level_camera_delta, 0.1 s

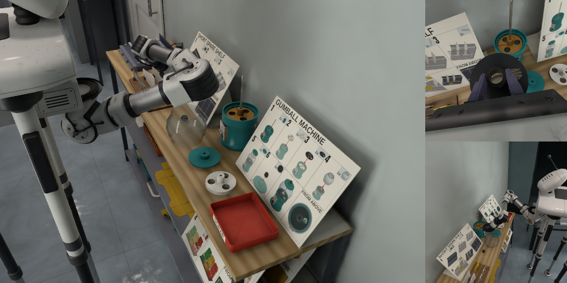R -81 651 1228, 68 70 22, 32 -1 -95, 40. Camera 909, 0 60 80, 100 0 0

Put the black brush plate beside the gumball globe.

R481549501500508501461
